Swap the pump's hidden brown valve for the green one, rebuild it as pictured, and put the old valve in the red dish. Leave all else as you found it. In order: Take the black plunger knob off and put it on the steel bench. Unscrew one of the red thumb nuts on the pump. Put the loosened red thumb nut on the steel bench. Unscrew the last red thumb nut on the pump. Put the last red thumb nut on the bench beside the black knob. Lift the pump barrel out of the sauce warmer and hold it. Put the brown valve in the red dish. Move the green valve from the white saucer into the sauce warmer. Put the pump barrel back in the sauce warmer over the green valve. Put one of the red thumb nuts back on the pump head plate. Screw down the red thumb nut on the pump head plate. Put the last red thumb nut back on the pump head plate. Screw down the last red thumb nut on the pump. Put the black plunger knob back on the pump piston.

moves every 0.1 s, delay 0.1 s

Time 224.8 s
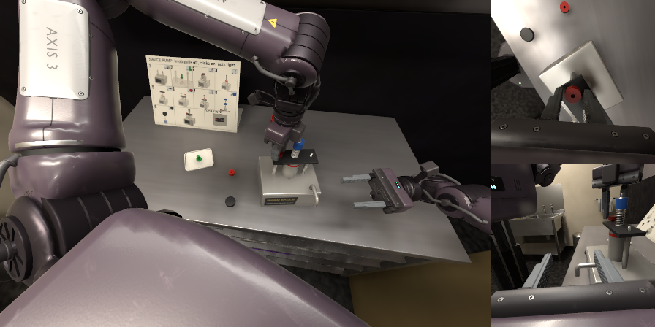C554 R565606303400504495495500600064e619559227 L522601331500600500567500574032e451504323

L498500500500544500500
L498500500500529500500
L499499499500503500500
L499499499500478500500
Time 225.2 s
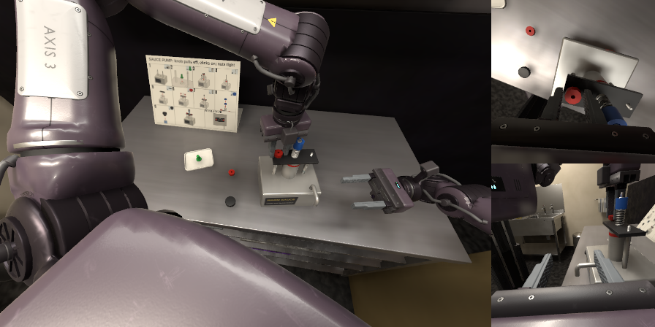C554 R565606303400504495495500600064e619559227 L522601331500600500598500517032e451504323

L499499499500459500500
L499499499500447500500
L499499499500442500500
L499499499500441500500e501509506
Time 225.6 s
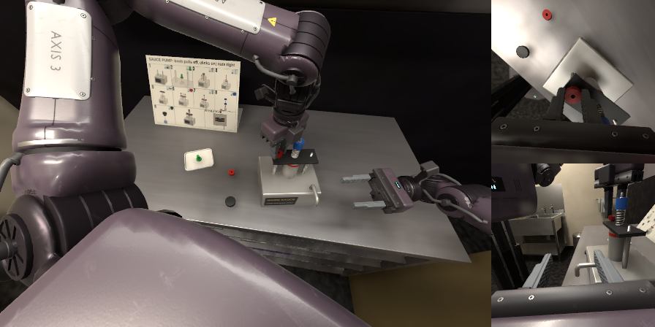C554 R565606303400504495495500600064e619559227 L522600331500600500575500566024e450507325

L500499499500442500500
L500499499500442500500
L500499499500442499500e501504503
L500499500500442499500e502498499
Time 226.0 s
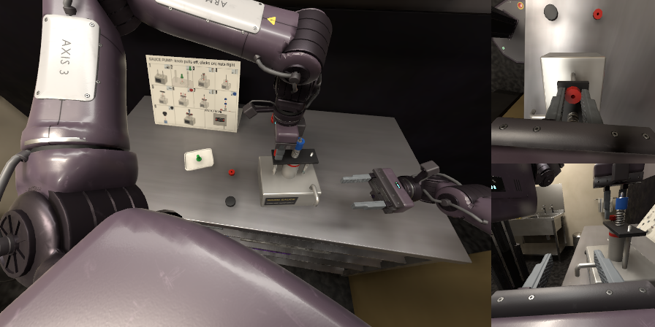C554 R565606303400504495495500600064e619559227 L522600331500600500494500600024e450512328

L500499500500442500500
L500499500500441500500e503499500
L499499500500441500500
L499499500501442500500e502501501
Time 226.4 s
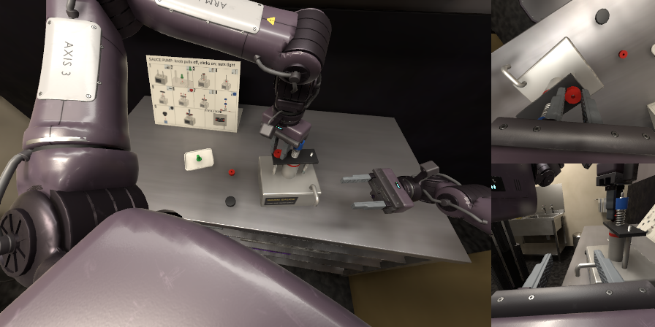C554 R565606303400504495495500600064e619559227 L522601331500600500418500558024e450511328

L499499500501442500500e503497498
L499499500500442500500
L499499500500441500500e503499499
L499499500500441500500e503496498
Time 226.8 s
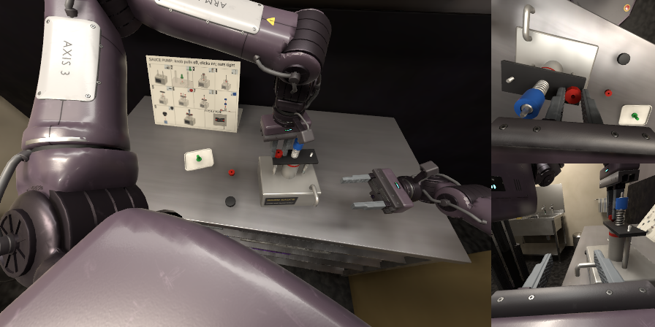C554 R565606303400504495495500600064e619559227 L522600331500600500404500473024e449512329

L499499500501442500500
L499499500501442500500e503499499
L499499500500442500500
L499499499500442500500e502501501
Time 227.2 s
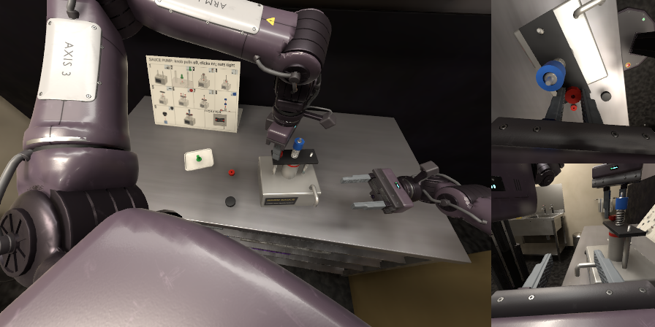C554 R565606303400504495495500600064e619559227 L522600331500600500462500408024e449511328

L498500499500442500500e503497499
L499499499500443500500
L499499499500449500500e501505503
L498500499500459500500
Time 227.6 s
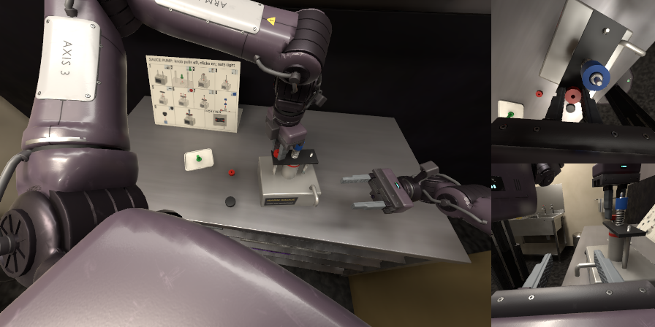C554 R565606303400504495495500600064e619559227 L522600331500600500548500412024e449512329

L499498499500477500500
L499496499
L499496499500499500500
hold
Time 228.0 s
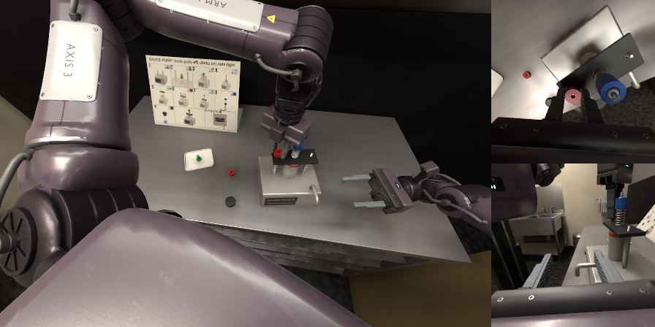C554 R565606303400504495495500600064e619559227 L522600331500600500577500437024e449513329

hold
hold
L496494499e498493496
L491491498500501499500e493487492
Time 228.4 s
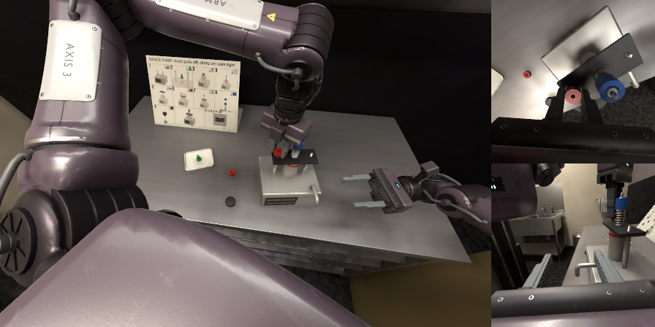C554 R565606303400504495495500600064e619559227 L522599331500600500578500437024e449513329

L477498496500502500500e481494494
L463509494500503500500e470506499
L456525496e465516503
L455539500500498500500e466525506
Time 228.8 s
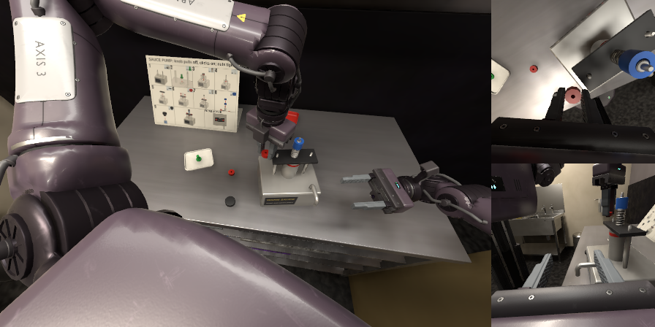C554 R565606303400504495495500600064e619559227 L510601330500600500575500434024e440511327

L457547501500494500500e468533507
L460548500500492500500
L461548499500492500500
L463548500500493500500e473539499
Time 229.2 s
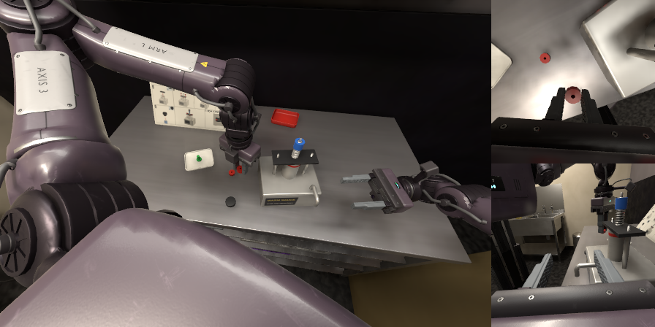C554 R565606303400504495495500600064e619559227 L492622330500600500581499442024e424524328

L466548500501494500500e474543497
L470545501501496501500e477540495
L481535501500498500500e487530496
L491525500500499500500e497517500
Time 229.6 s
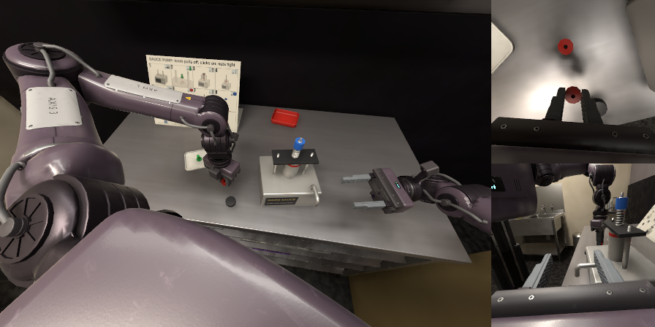C554 R566606303400504495495500600064e620559227 L478642331500600500585500448024e412542327

L498518499e503510503
L500513498501500500512e503508503
L500506499
hold
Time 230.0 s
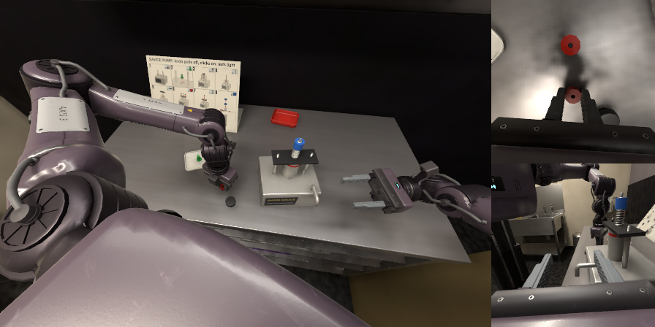C554 R566607303400504495495500600064e619559227 L477651331500600500586500448024e411549327

hold
hold
hold
hold
